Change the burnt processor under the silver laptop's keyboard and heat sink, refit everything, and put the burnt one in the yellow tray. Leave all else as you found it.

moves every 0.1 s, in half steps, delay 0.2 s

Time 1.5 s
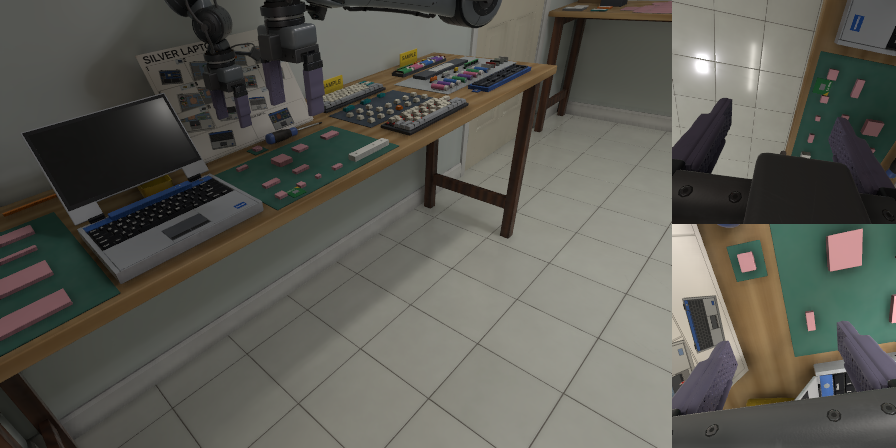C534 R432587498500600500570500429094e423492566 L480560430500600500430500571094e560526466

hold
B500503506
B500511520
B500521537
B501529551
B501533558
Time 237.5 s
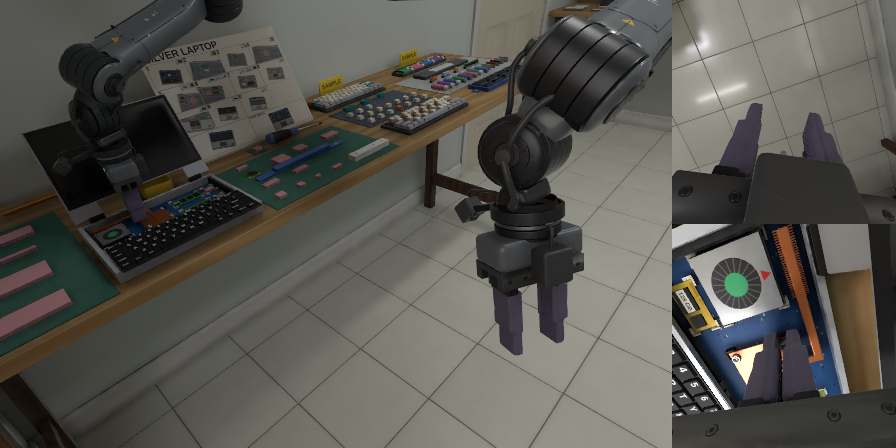C534 R391611431500600500449500586007e443515478 L550600330509595470404500473041e602521393

R502502498500608500500e502502500
R502502498500608500500e502502500
R502502498500610500500e502502500
R502502498500610500500e502502500
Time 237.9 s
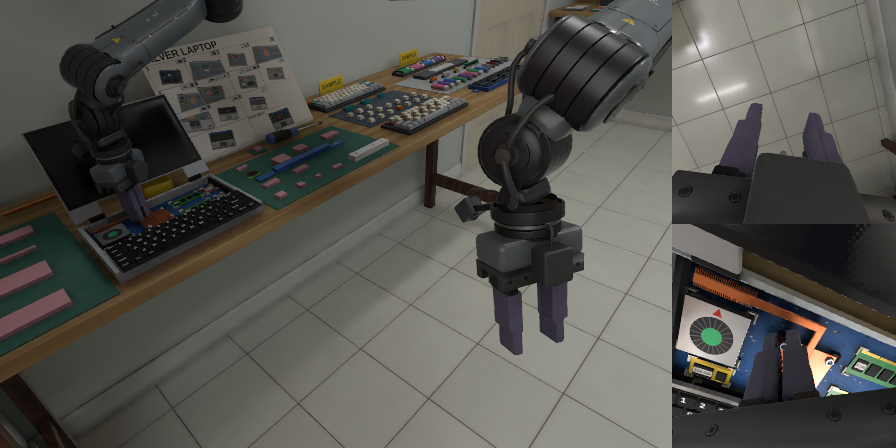C534 R391611431500600500530500595007e443515478 L550600330509595470404500473041e602521393

R502502498500608500500e502502500
R502502498500608500500e502502498
R502502498500608500500e502502498
R502502498500610500500e500500502
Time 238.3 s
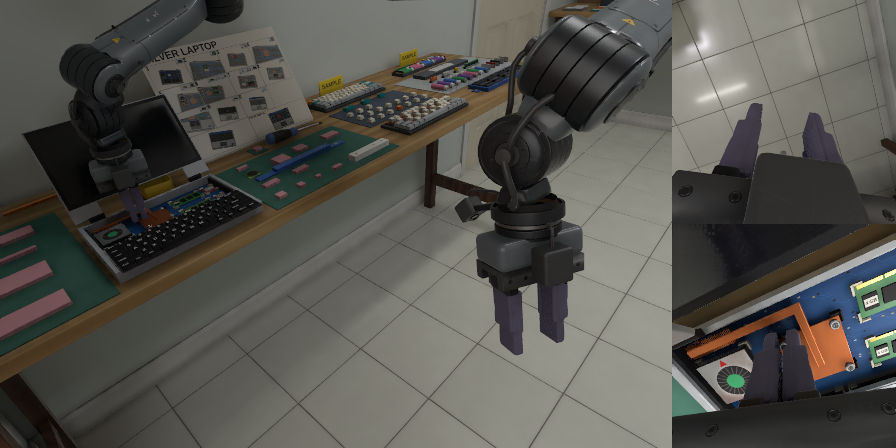C534 R391611431500600500591500542007e443515478 L550600330509595470404500473041e602521393

R502502498500608500500e498500502
R500502498500608500500e500500502
R500502498500610500500e500500500
R500502498500602502510e498500502
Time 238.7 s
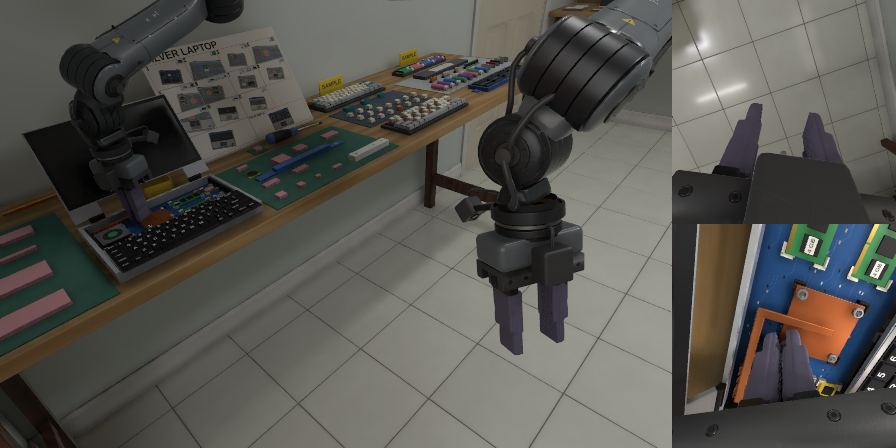C534 R391611431500600500592500461007e443515478 L550600330509595470404500473041e602521393

R500502498500562502506
hold
hold
R502502500500496500500
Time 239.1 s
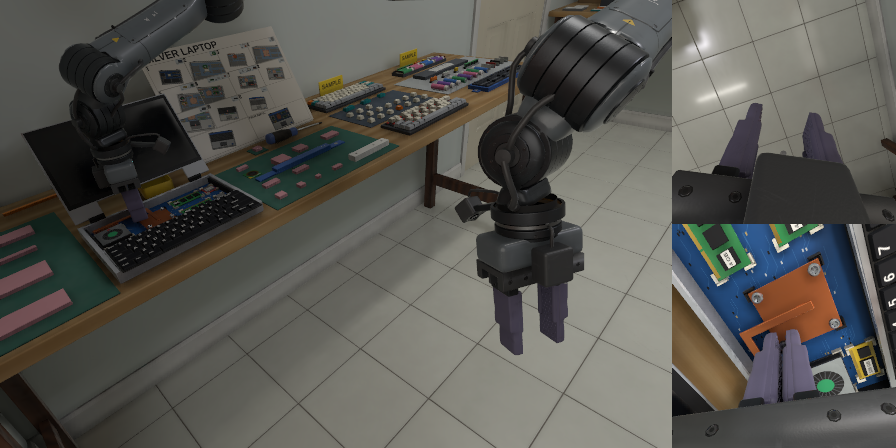C534 R391611431500600500546500411007e443515478 L550600330509595470404500473041e602521393

R500496500500484500500
R498492500500464500500
R498494500500432500500e491492507
R500498500500406500500e498498502
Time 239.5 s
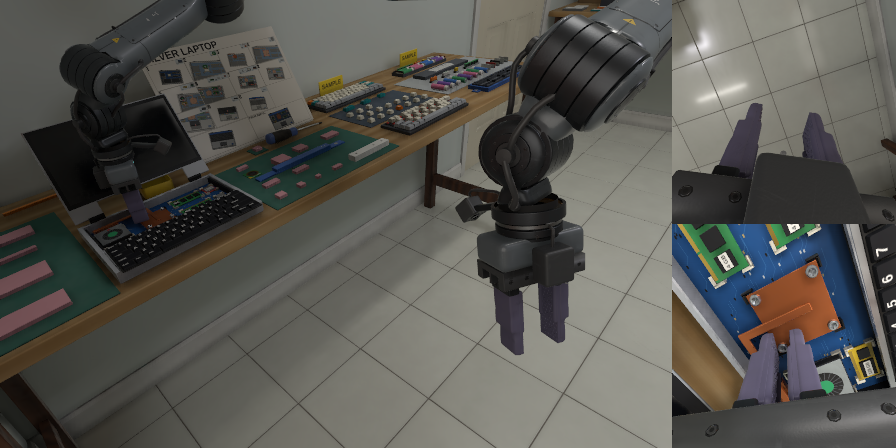C534 R392611431500600500550500413013e443514478 L550600330509595470404500473041e602521393

R502500500500396500500e502502498
R500500500500394500500e502502498
R500502500500392500500e498500502
R498500500500392500500
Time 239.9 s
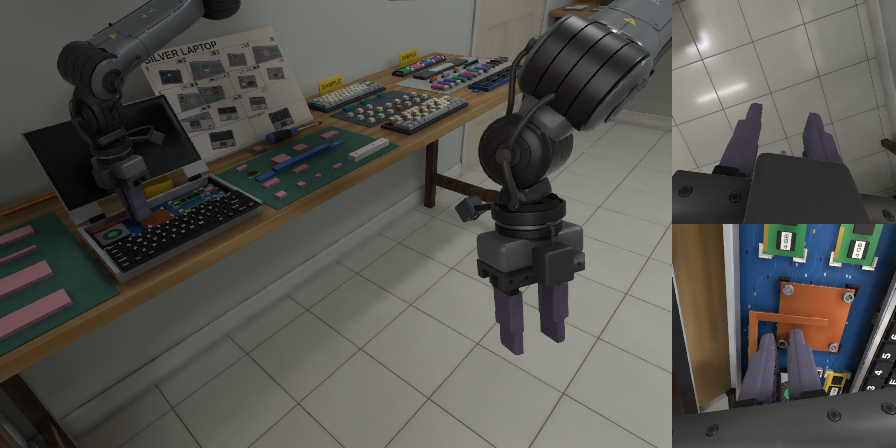C534 R392610431500600500592500461013e441513479 L550600330509595470404500473041e602520393

R498500500500392500500
R500500500500392500500
R500500500500392500500
R500500500500394500500
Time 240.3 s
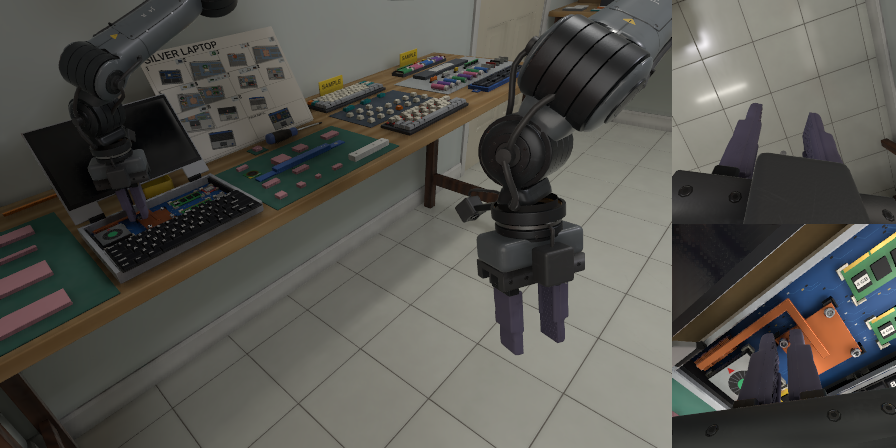C534 R391610430500600500591500542013e439512481 L550600330509595470404500473041e602520393

R500500500500394500500e493486505
R500500500500394500500e498494502
R500500500500392500500e500500500
R500500500500392500500e498500500
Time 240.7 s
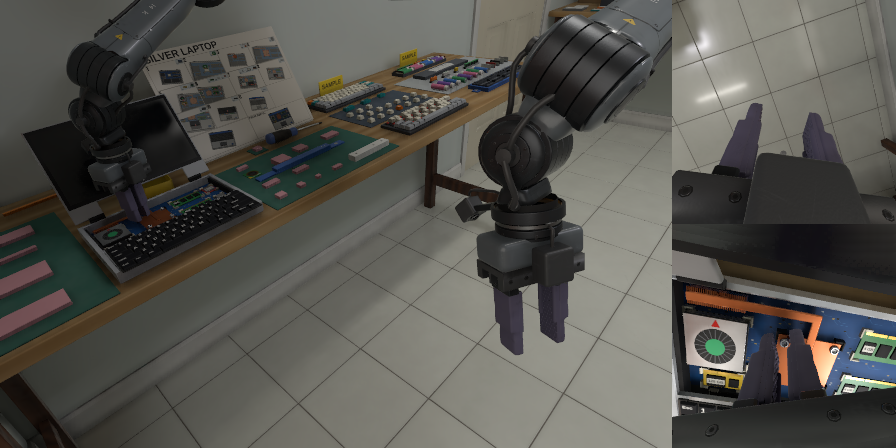C534 R391610431500600500531500595013e437507483 L550600330509595470404500473041e602520393

R500500500500394500500e498498502
R500500500500394500500e500498500
R500500500500392500500e500500500
R500500500500392500500e500502500
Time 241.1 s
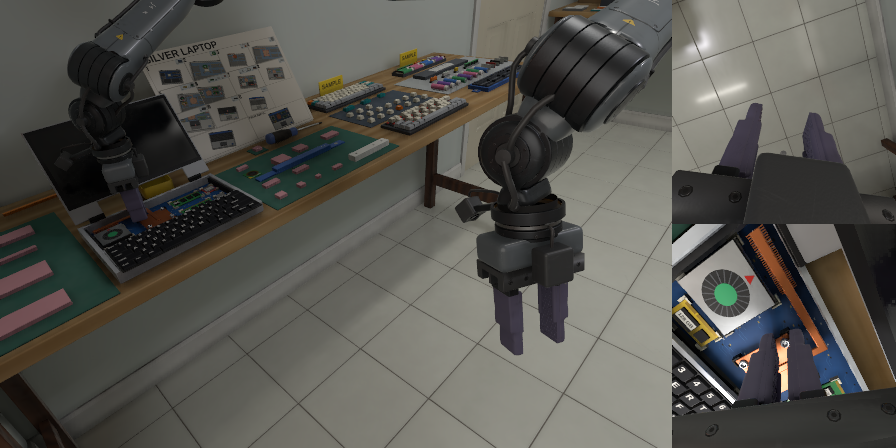C534 R392610431500600500451500587013e436507483 L550600330509595470404500473041e602521393

R500500500500394500500e500502500
R498500500500394500500e502500500
R500500500500392500500e500500500
R500500500500392500500e500500500
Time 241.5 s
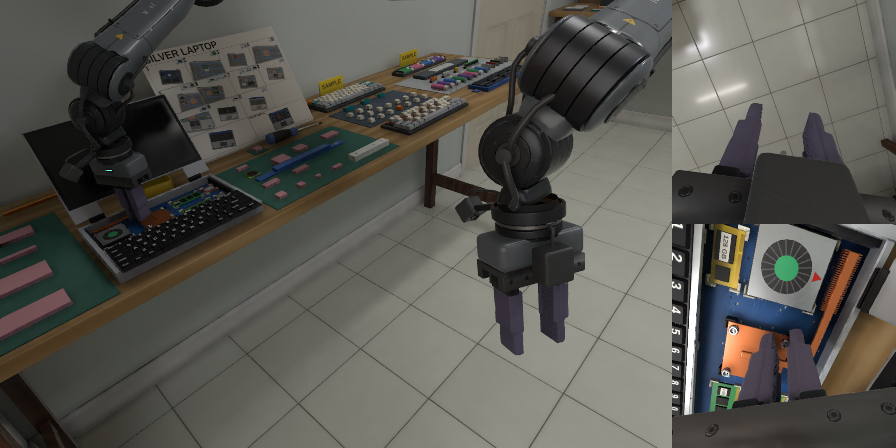C534 R392610431500600500403500523013e436507483 L550600330509595470404500473041e602520393

R500500500500392500500e498500500
R500500500500398500500
R500504500500422500500
R500506500500450500500
